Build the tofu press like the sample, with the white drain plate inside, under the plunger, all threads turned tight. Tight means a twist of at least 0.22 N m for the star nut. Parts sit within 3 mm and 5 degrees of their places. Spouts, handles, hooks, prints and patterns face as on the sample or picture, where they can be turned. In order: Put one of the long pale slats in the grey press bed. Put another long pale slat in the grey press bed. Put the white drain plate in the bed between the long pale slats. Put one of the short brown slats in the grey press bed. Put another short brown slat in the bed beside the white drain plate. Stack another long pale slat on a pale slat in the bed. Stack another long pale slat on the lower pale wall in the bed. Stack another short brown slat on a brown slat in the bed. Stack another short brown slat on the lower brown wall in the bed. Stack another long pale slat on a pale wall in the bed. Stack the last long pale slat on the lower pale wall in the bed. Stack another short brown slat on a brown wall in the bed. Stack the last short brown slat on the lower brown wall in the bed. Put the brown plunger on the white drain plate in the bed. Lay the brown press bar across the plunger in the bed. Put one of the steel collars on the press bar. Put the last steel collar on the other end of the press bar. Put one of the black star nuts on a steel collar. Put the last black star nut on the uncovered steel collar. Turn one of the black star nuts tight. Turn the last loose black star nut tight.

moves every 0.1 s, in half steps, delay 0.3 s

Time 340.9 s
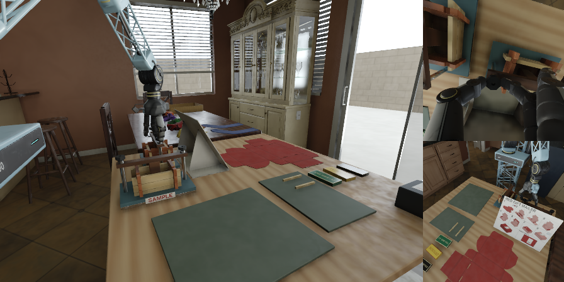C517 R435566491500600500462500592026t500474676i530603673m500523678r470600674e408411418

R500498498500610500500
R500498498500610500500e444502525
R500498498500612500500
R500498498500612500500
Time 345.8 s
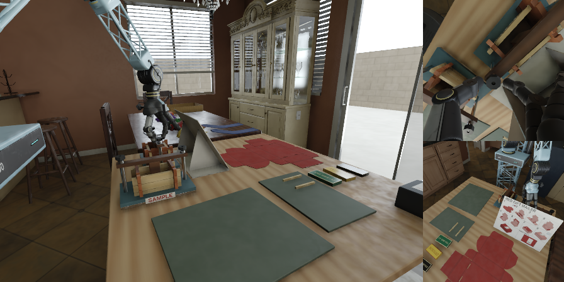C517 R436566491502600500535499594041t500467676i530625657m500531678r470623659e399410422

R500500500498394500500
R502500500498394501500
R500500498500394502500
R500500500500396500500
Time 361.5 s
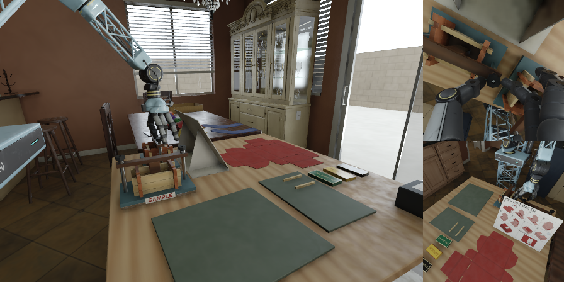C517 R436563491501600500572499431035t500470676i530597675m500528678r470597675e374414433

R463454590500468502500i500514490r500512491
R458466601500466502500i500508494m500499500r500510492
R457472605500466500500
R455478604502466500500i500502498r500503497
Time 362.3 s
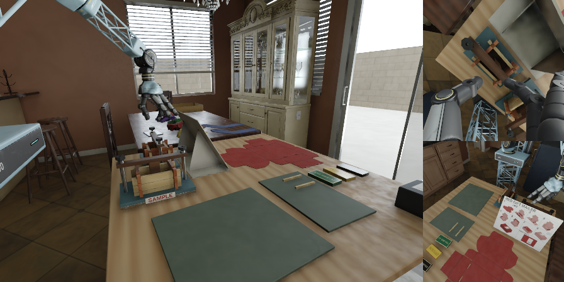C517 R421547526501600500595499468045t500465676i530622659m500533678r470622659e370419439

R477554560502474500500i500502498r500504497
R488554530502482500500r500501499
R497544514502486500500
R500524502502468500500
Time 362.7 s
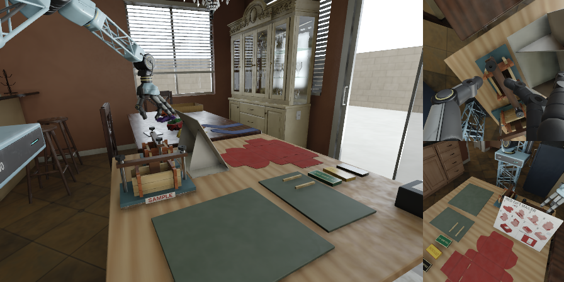C517 R414551542500600500599500487045t500465676i530624657m500533678r470624657e370429447

R500508500502444500500r500502498
R502498499500424500500
R500498498500412500500
R500500498500404500500
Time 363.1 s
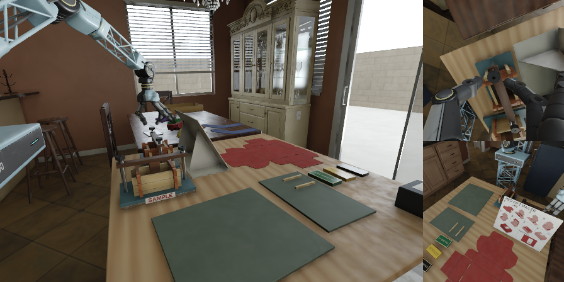C517 R413559545500600500599500513045t500465676i530625657m500533678r470622659e374435451

R500500498500400500500
R500498498500398500500
R500498500500400500500
R502500500500400500500
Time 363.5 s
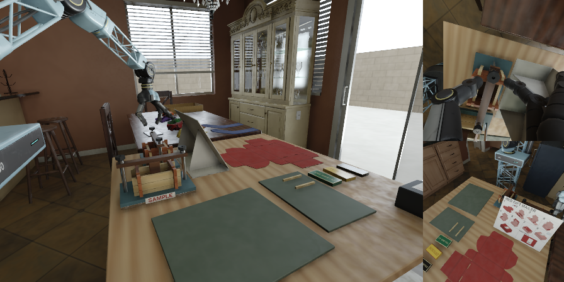C517 R413559545500600500570500571045t500465676i530625657m500533678r470623659e381433449

R500500500500400500500e533500494
R500500498500398500500
R500500498498400500500
R502500499498400500500
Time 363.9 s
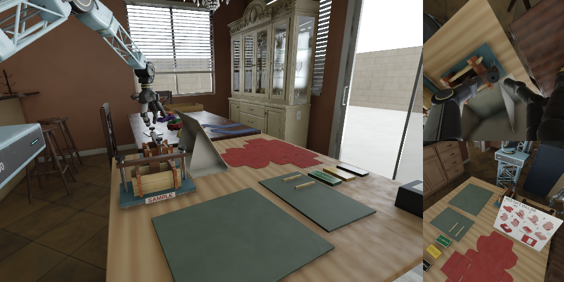C517 R413559545500600500505500600045t500465676i530625657m500533678r470623659e389433447

R502500500500400500500
R500498500500402500500
R500498498500404500500
R498500500500404500500
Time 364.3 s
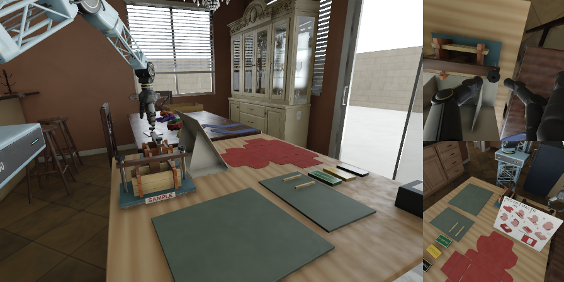C517 R413559545500600500438501579045t500465676i530625657m500533678r470623659e396434445

R500502500500404500500
R500500498498416500500
R500500498498438500500
R500498500500454500500
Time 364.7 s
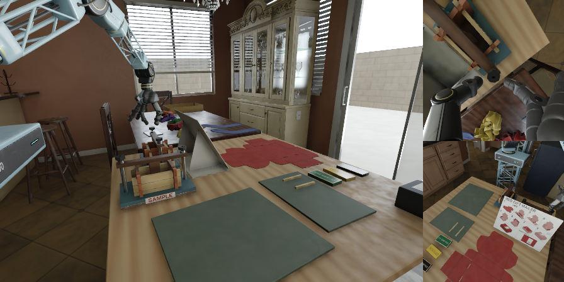C517 R413559545501600500402500521045t500465676i530625657m500533678r470623659e404435443

R500500500500460500500
R500500500500472500500
R500500500500488500500
hold
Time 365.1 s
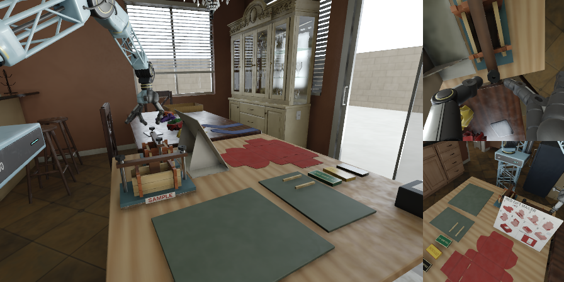C517 R413559545501600500402501482045t500465676i530625657m500533678r470623659e408436442

hold
R500502498r500502498
R500516498500498502500t500502500m500497500
R501530496t500505499i500497503m500492498r500500499
R501536496t500501500i500500499m500498500r500502498
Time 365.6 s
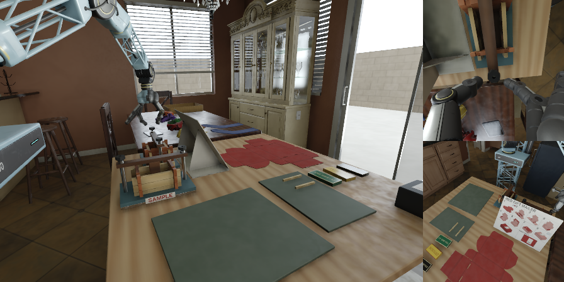C517 R413559545501600500403501477045t500465676i530625657m500533678r470623659e408436442

R500528498t500501500r500504496
R499514498i500501499m500503501r500505496
Ri500505496r500505496
R500500500i500505496r500504496
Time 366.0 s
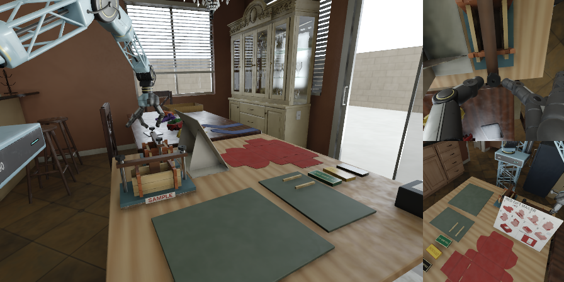C517 R413565545500600500403500476038t500467676i530623659m500528677r470620661e410439443

Ri500503497r500501499
Rt500501500m500498500r500501499
R500500498500502500500t500505500m500495500
R500498498500504500500
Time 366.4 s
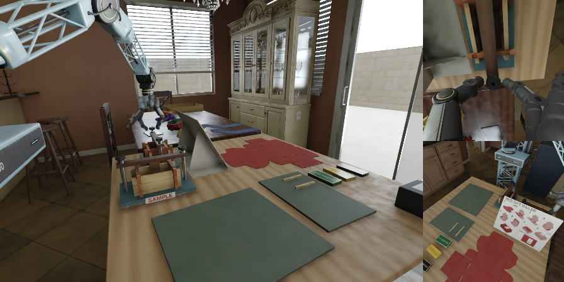C517 R413566545500600500403500476040t500467676i530625656m500530678r470623658e410440444

R500498500500506500500t500505500m500495500
R500500500500508500500t500505500m500495500
R500500500500514500500t500505500m500499500e487496503
R500500500500522500500t500499500m500499500
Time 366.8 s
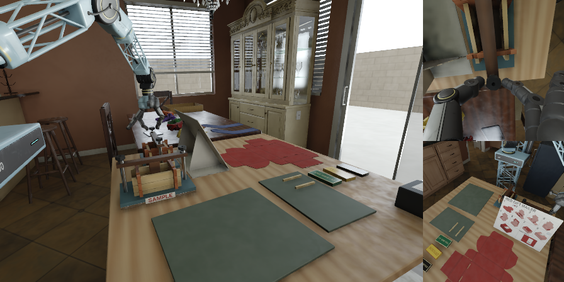C517 R413566545500600500403500478032t500471676i530622659m500526678r470623659e409439444

R500500500500540500500t500503499i500502498m500492498r500501499
R500500498500560500500t500507497i500498502m500485495r500497502
R500500498500580500500t500512496i500494505m500481493r500493506
R500500498500594500500i500492507r500491507
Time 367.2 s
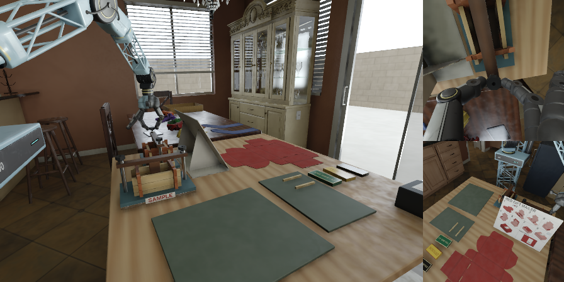C517 R413566545500600500401500490030t500473676i530622660m500526679r470623659e407439444

R500498498500600498500i500491507r500493505
R500498498500602498500i500493505m500482494r500494504
R500498498500602500500i500495504r500494504
R500498498500602500500r500494504
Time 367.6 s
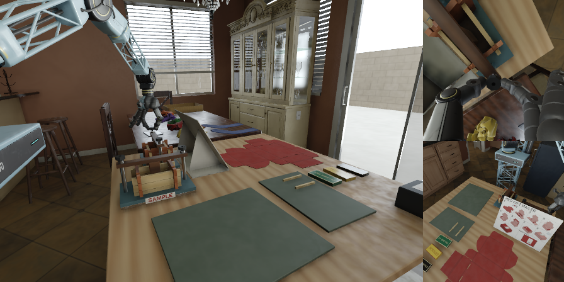C517 R413566545500600500412500547027t500474675i530615665m500524678r470614666e400437446

R500498498500600500500
R500498498500600500500
R500498498500600500500
R500498498500602500500e454502511
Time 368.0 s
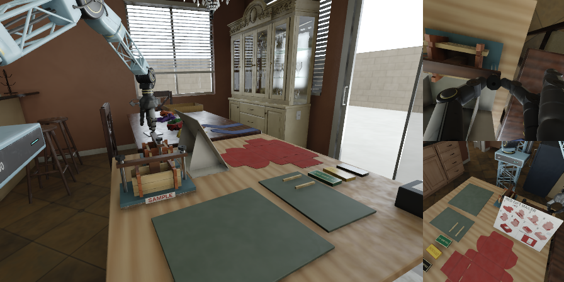C517 R412566545500600499465500594027t500474675i530608670m500524678r470607671e392436448

R500498498500602500500
R500498498500602500500
R501498496498600500500
R501498496498600500500
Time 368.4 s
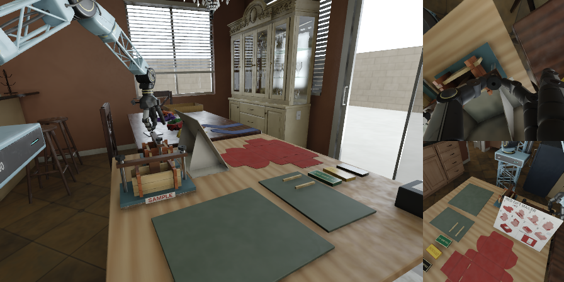C517 R412566545499600500527501596027t500474675i530606671m500524678r470605672e386436449

R501500496500600500500
R501500496500602500500
R501498496500600500500
R501500496498598500500
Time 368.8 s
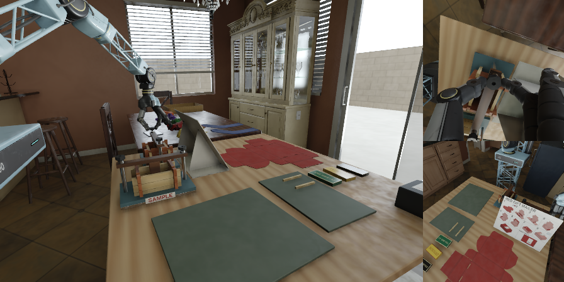C517 R413566545499600499588501547027t500474675i530606671m500524678r470605672e377438452

R499498496498596500500
R499500498500596500500e456514512
R499500496500598500500
R499498496500598500500
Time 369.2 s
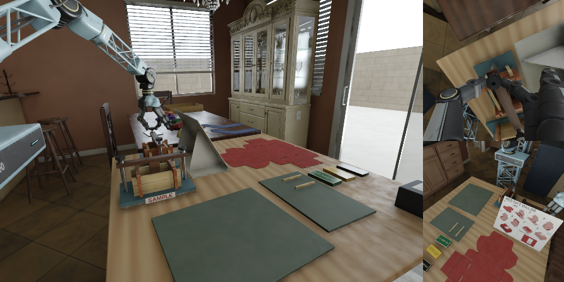C517 R413566545499600500597501478027t500474675i530606671m500524678r470605672e369440454

R499500498498596500500
R499500498498596500500
R499500498500596500500
R499498498500588500500
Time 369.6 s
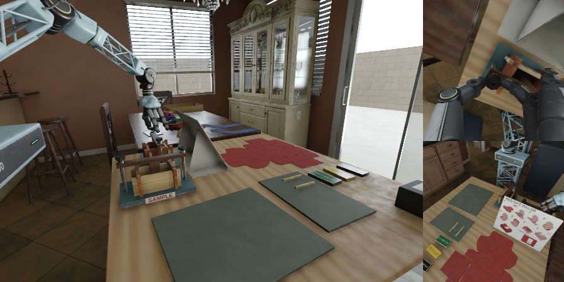C517 R413566545499600500561501420027t500473675i530606671m500523678r470605672e362443456

R499498498500568500500
R499500498500548500500
R499500498500538500500
R499500498500532500500
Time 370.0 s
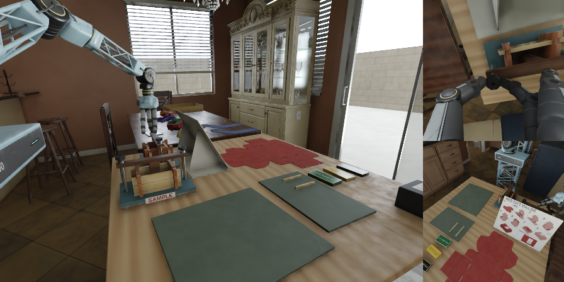C517 R413566545499600500500500400027t500473676i530606671m500523678r470605672e356446457

hold
hold
hold
Rt500507498i500501499m500490497r500499500
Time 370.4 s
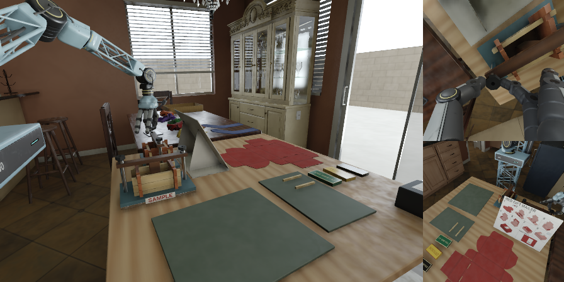C517 R413566545500600500474500403027t500473676i530606671m500523678r470605672e354447458

R498498500498494500500t500501500i500501500m500498500r500499500
R498498500498490500500t500499500m500501500r500501500
R500500500500482500500i500502499
R500500498500462500500t500499500m500501500e507494498
R500500498500442500500t500499500i500499501
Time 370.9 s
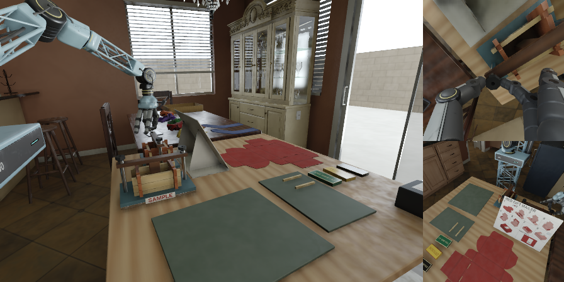C517 R413566545500600500476500403028t500472676i530605672m500524679r470603672e354447458

R500500500500422500500t500496500i500499500m500504500
R502498499500410500500t500494500i500508495m500506500r500507495
R500498498500404500500t500493500m500506500r500512491
R500498498500404500500t500497500i500517488r500511492
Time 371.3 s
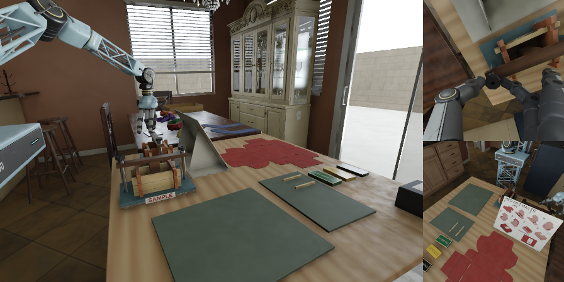C517 R412566545500600500500500400031t500471676i530607671m500525678r470606672e356446457

R500500500502402500500t500501500i500511491r500510492e527484490
R500500500502402500500t500502500i500506495r500509492
R498498500500404498500i500507494r500508494
R502498500500404498500
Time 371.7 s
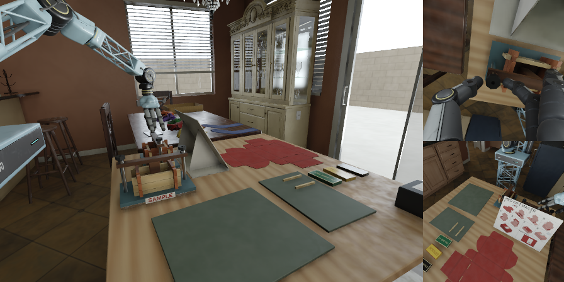C517 R413566545500600500568500427043t500465676i530615665m500531679r470616665e364441455

R500500498500404500500
R502500499500402500500i500502498
R500498498500402500500r500501499
R500498500500400500500
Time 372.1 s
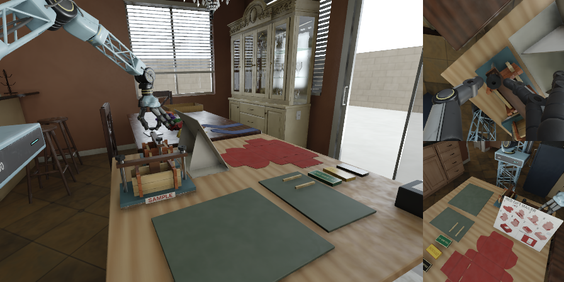C517 R413566545500600500599500487042t500467676i530623658m500531679r470624658e371439453

R500500500500400500500
R500500500500400500500
R500498498500400500500
R500498500500400500500
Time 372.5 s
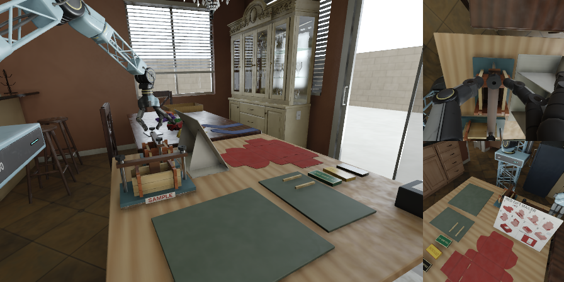C517 R413566545500600501584500555042t500467676i530624657m500531679r470624657e379436451

R502498499500398500500
R500500500500398500500
R500500500500400500500e535500490
R500500500500400500500
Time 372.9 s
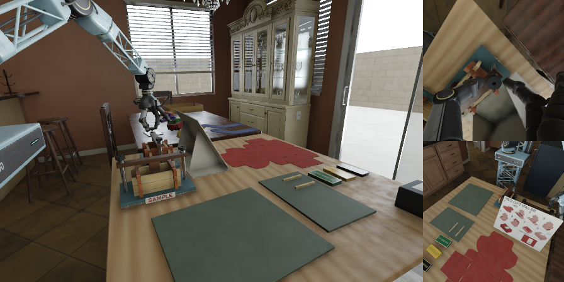C517 R412566545500600501527499596042t500467676i530624657m500531679r470625657e388436449

R500500498500400500500
R502500499500400500500
R502500499500400500500
R500500500500400500500
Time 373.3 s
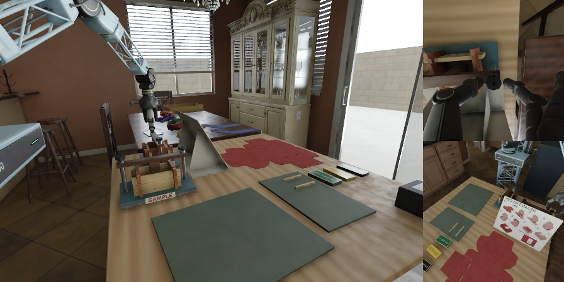C517 R412566545499600501456499590042t500467676i530624657m500531679r470625657e396436447

R500500500500400500500
R500500500500400500500
R500500500500400500500
R500500498500402498500
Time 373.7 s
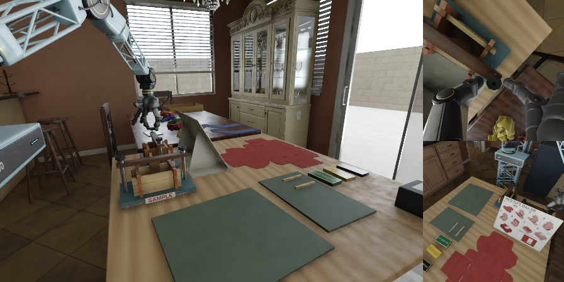C517 R413566545499600500408499539042t500467676i530624657m500531679r470625657e404438445

R500500498500404498500
R498500500500404500500e527512492
R500500500500404500500
R500500500500404500500
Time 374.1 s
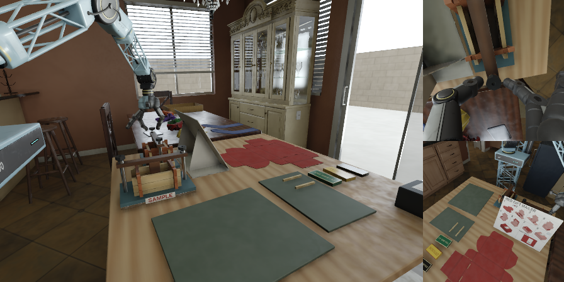C517 R413566545500600500405500469042t500467676i530624657m500531679r470625657e412440443

R500498498500408500500
R500500500500422500500
R498500500500438500500
R500500500500452500500
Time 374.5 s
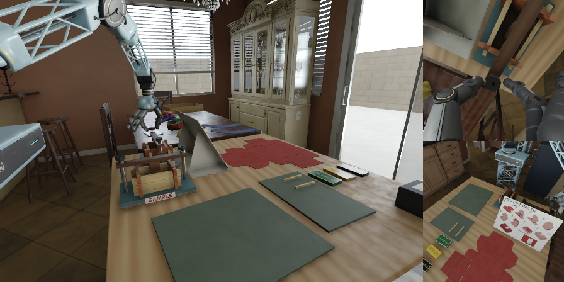C517 R413566545500600500439500421042t500467676i530624657m500531679r470625657e416442442

R500500498500462500500
R500500500500478500500
hold
hold
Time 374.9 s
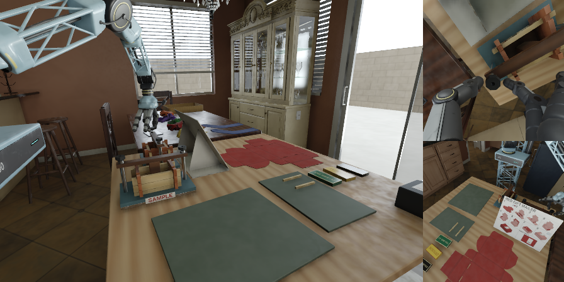C517 R413566545499600500486500401042t500467676i530624657m500531679r470625657e422446441

Rt500501500m500498500
R500498500500504500500t500504500m500495500
R500498500500506500500t500505500m500494500
R500498500500506500500t500505500m500494500
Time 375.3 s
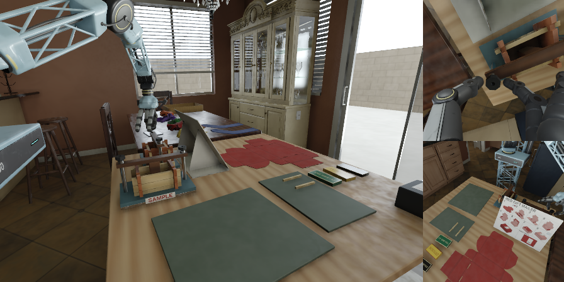C517 R413566545500600500493500400041t500467676i530624657m500531679r470625657e422446441

R500498500500508500500t500505500m500494500
R500498500500514500500t500505500m500494500
R500500500500524500500t500502500m500498499
R500500500500542500500t500504499i500499501m500492497r500498502
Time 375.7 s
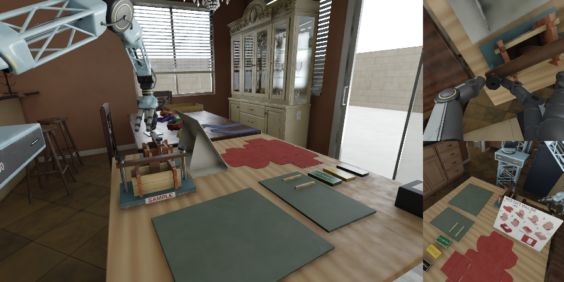C517 R413566545499600500488500401030t500472676i530624657m500525679r470625657e421446441

R500500500500560500500t500508497i500493506m500485494r500494505
R500498500500578500500t500512496m500480493r500493506
R500498500500590500500t500511496i500492506r500492506
R500498500500596498500t500511496i500492506r500492506
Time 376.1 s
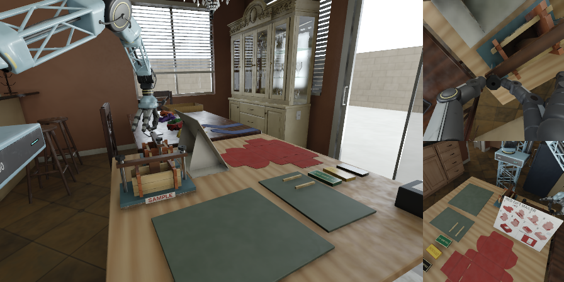C517 R413566545499600500461500408028t500473676i530623658m500524678r470623658e419444442

R500498500500596498500i500492506r500492506
R500498500500596500500i500492505r500492505
R502498500502596500500i500492505r500492505
R502498500500598500500i500492505r500492505
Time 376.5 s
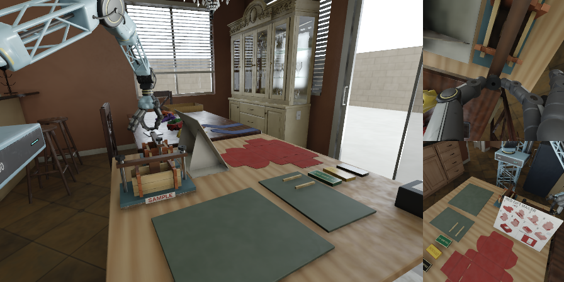C517 R413566545500600500413500451026t500474676i530613666m500523678r470614665e412441443

R500496500500598500500i500492505r500492505
R502498500500600500500i500492505r500492505
R502496500500600498500i500493504r500491504
R502498500500602498500
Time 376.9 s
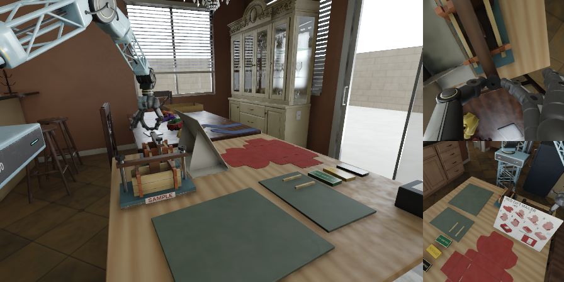C517 R413566545499600499400499510026t500474675i530605671m500523678r470606671e407439444

R502498500500602500500
R502496500500602500500e456494512
R502498500500600500500
R502498499500600500500
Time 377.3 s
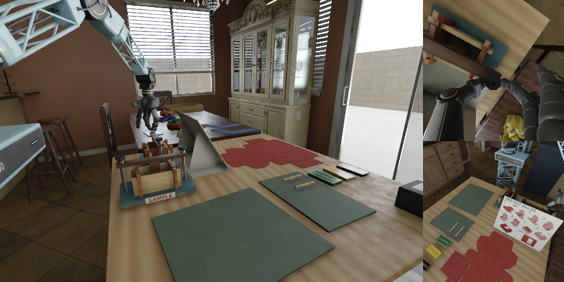C517 R412566545500600500432500573026t500474675i530598675m500523678r470596675e399437446

R502498499500600500500
R502498499500602500500
R500496498498602500500
R500498498498602500500
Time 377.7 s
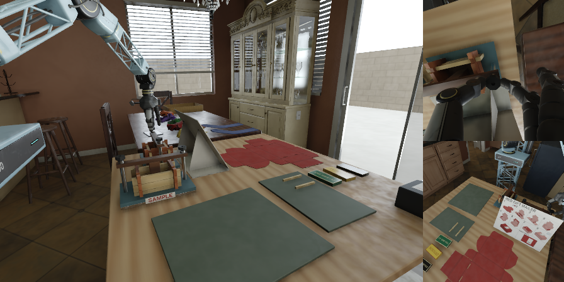C517 R413567545499600500505500600026t500473676i530597676m500523678r470595675e389436449

R500498498500600500500
R500496498500600500500
R500498498500600500500e454508511
R500498498500602500500
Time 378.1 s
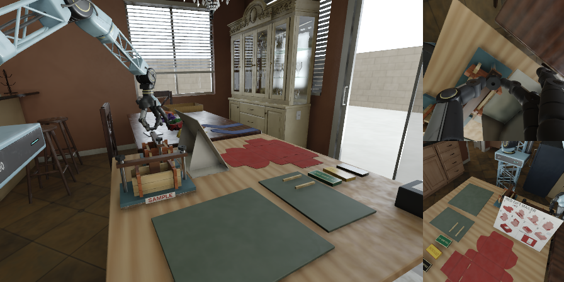C517 R413567545499600500570501571026t500473676i530597676m500523678r470595675e382437451

R500496498500600500500
R500498498500598500500
R499498498498598500500
R499498498498598500500
